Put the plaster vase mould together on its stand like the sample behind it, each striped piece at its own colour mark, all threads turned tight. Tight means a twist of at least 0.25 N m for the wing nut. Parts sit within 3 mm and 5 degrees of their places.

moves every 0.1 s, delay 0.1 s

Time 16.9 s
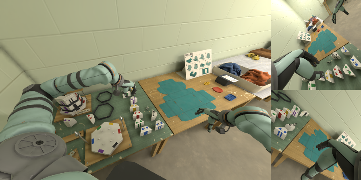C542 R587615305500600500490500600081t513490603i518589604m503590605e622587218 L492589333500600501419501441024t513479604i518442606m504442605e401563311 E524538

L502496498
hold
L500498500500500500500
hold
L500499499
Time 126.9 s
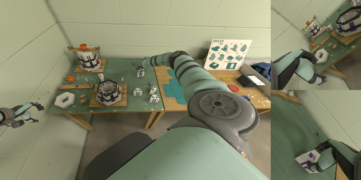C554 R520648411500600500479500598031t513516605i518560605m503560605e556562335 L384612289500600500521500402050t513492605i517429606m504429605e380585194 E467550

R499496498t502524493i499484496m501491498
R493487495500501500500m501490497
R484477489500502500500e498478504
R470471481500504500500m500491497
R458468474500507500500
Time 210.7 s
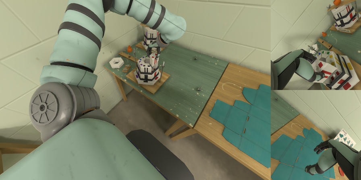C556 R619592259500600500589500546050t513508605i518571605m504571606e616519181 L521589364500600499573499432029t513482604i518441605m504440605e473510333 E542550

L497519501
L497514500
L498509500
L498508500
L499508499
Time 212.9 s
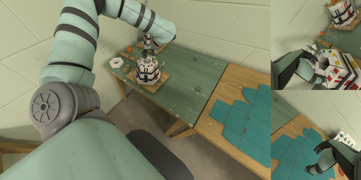C556 R619592259500600500589500546050t513508605i518571605m504571606e615519181 L512590366500600497567498426052t513493605i518429606m504429605e462510334 E542550

L439508515500515500500
L440512517501515500500
L443513521501516500500
L446512526501516500500
L448511532501516500500
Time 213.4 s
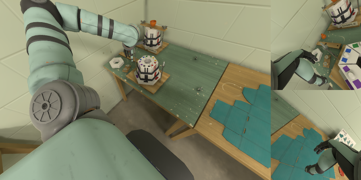C556 R619592259500600500589500546050t513508605i518571605m504571606e616519181 L483593374500600498546498411055t513495605i518427606m504428605e426519329 E542550

L451512537501517500500
L455513542501516500500
L459515544501515500500
L463521542502514500500
L467527538502513499500
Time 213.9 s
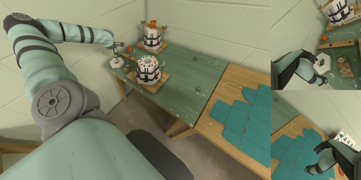C556 R619592259500600500589500546050t513508605i518571605m504571606e616519181 L454602397500600498513498401055t513495605i518427606m504428605e413525323 E542550

L477533527501511499500
L488535515502508500500
L496531506502504500500e513518513
L500523501501502499500e509515509
L501512499e504511505
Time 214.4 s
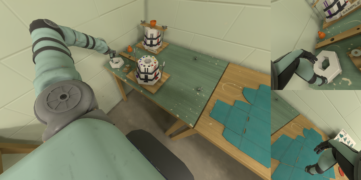C556 R619592259500600500589500546050t513508605i518571605m504571606e616519181 L443620410500600500495500400055t513495605i518427606m504428605e421532331 E542550

L502502498500500500500e503505503
hold
hold
hold
L500498499e497504499
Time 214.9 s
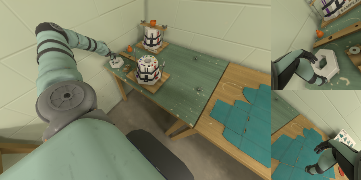C556 R619592259500600500589500546050t513508605i518571605m504571606e616519181 L443623410500600500495500400055t513495605i518427606m504428605e421534331 E542550

Le493509498
Le492511498
Le492512498
Le493509497
Le493511498
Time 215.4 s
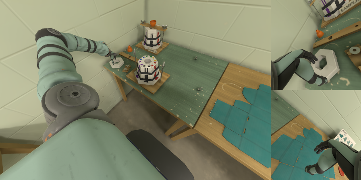C556 R619592259500600500589500546050t513508605i518571605m504571606e616519181 L443623410500600500495500400055t513495605i518427606m504428605e418538330 E542550

Le493511497
Le493511498
Re500500502 L501498499e494512497
Re500498502 Le494513497
Le494514496
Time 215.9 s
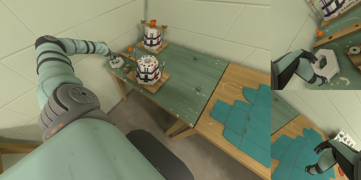C556 R619592259500600500589500546050t513508605i518571605m504571606e616519181 L443623410500600500495500400055t513495605i518427606m504428605e414543328 E542550

Le494516496
Le494520496
Le494520495
hold
hold
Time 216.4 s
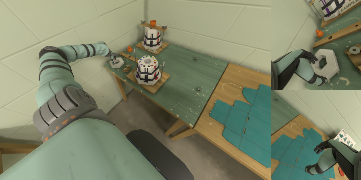C556 R619592259500600500589500546050t513508605i518571605m504571606e616519181 L443624410500600500495500400055t513495605i518427606m504428605e410552325 E542550

hold
hold
L501504498
L501511498
L501512499
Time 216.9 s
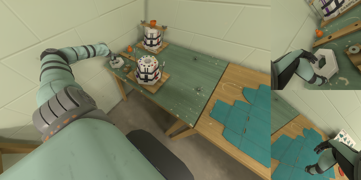C556 R619592259500600500589500546050t513508605i518571605m504571606e616519181 L443625410500600500495500400055t513495605i518427606m504428605e410553325 E542550

L502510499
L501505499
hold
hold
hold
hold
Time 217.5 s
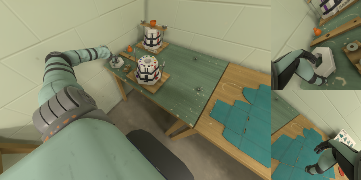C556 R619592259500600500589500546050t513508605i518571605m504571606e616519181 L444630410500600500495500400055t513495605i518427606m504428605e411557326 E542550

hold
Le502495501
Le506488506
Le507484506
Le508486507
Le508486506
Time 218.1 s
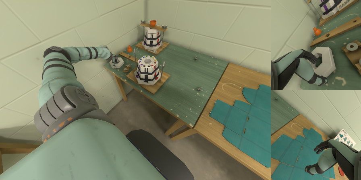C556 R619592259500600500589500546050t513508605i518571605m504571606e616519181 L444630410500600500495500400055t513495605i518427606m504428605e413552327 E542550

Le509486506
Le508489505
Le508489504
Le509492506
Le509491505
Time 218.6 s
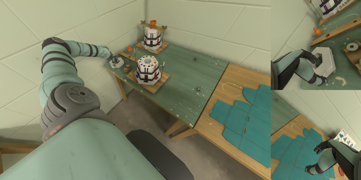C556 R619592259500600500589500546050t513508605i518571605m504571606e616519181 L444630410500600500495500400055t513495605i518427606m504428605e417545330 E542550

Le509492505
hold
hold
hold
L500502498t500499500i500501500m500502500
